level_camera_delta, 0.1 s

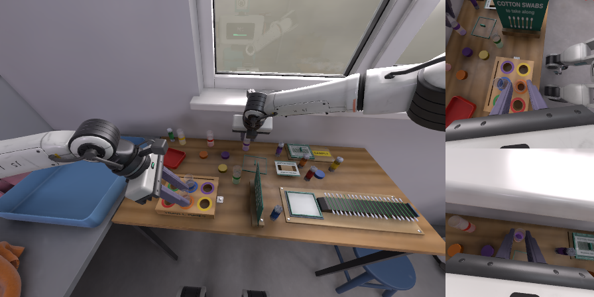R 107 417 495, 6 85 52, 99 0 -11, 29. L -117 409 221, 41 91 8, 20 0 -98, 39. Base. Camera 489, 0 70 72, 100 0 0

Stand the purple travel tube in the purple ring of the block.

R498475497500500500495 L499482501500500500500 B500500500
